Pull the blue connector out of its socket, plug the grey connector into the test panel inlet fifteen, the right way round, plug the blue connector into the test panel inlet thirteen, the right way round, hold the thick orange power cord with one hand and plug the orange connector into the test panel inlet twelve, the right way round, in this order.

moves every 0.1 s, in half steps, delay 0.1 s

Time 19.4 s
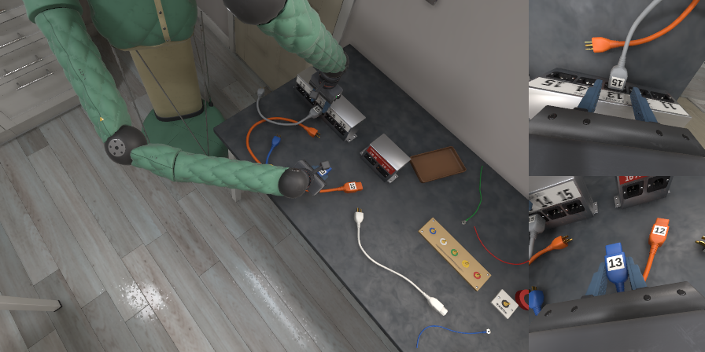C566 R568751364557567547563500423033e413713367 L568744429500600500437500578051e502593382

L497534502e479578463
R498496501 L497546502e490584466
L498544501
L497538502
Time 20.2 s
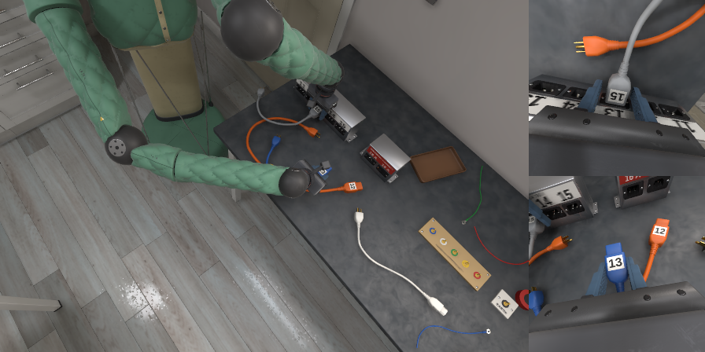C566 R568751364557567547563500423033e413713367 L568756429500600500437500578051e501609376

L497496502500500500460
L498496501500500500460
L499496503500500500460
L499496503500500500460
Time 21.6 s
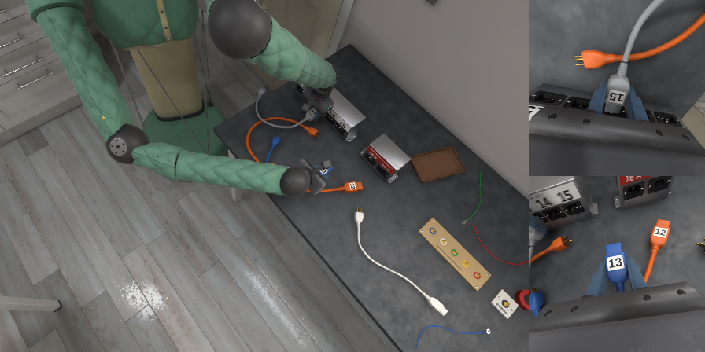C566 R569751365557567547563500423033e413713367 L563756425500600501437500578033e493607374

L533498444e513502501
L551500438e516508499
L556498435e512514497
L555496437499502498500e514520496
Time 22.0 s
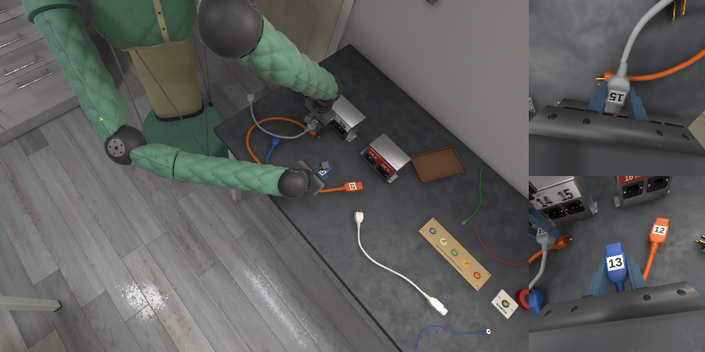C566 R568751364557567547563500423033e413713367 L567757412499600501437499578033e493606375

L547494454e517524497
L541494475
L533496496e517532494
L524496509e508536490
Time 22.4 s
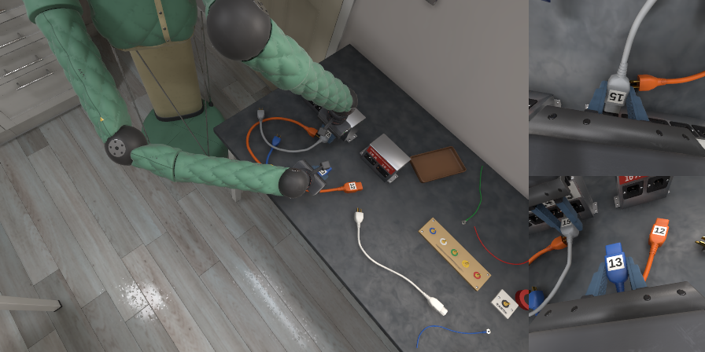C566 R568751364557567547563500423033e413713367 L577757402500600501438499578033e496608375

L511496510
hold
hold
hold
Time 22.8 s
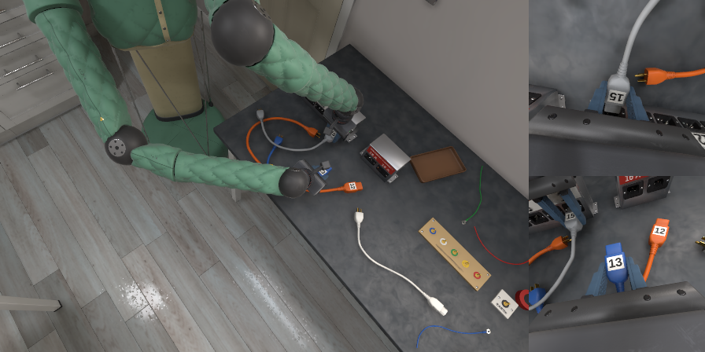C566 R568751364557567547563500423033e413713367 L581756403500600500438500578033e497610374

hold
hold
L497496502
hold
hold
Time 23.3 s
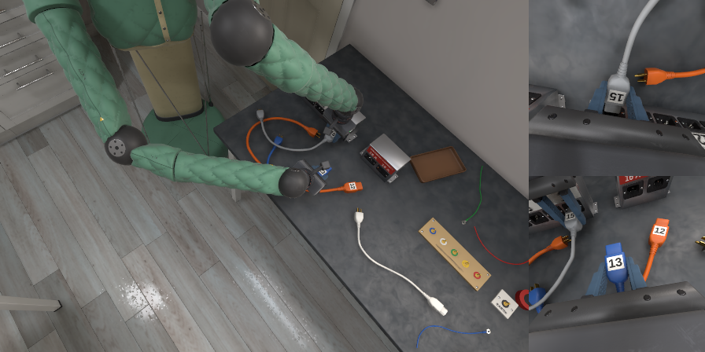C566 R568751364557567547563500423033e413713367 L581756404500600500438500578033e497610374

hold
L503494508
L509494511
L514496515
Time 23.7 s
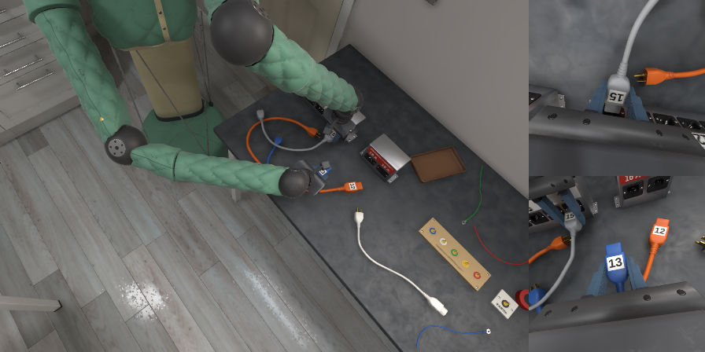C566 R568751364557567547563500423033e413713367 L581756404500600500438500578033e497610374

L513498513
L510496513
hold
hold
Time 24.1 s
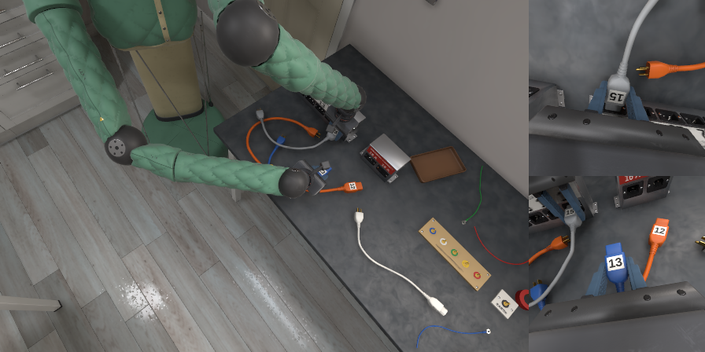C566 R568751364557567547563500423033e413713367 L583756406500600500438500578033e500611375

hold
hold
L513494513
L524494523e510534494
